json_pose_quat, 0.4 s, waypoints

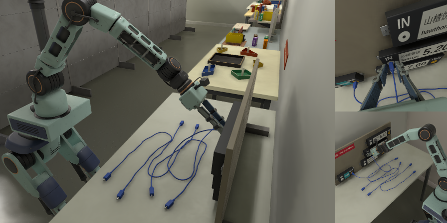R 740 95 180, 75 0 -66, 0 -100 0, 28. Base. Camera 845 -712 666, -32 82 -48, 93 38 2
{"arm": {"position": [0.740, 0.095, 0.180], "rotation": [0.000, 0.911, -0.001, 0.413], "gripper": 0.028}, "base": [0.000, 0.000, 0.000]}

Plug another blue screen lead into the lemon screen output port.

{"arm": {"position": [0.735, 0.095, 0.184], "rotation": [0.001, 0.911, -0.002, 0.413]}}
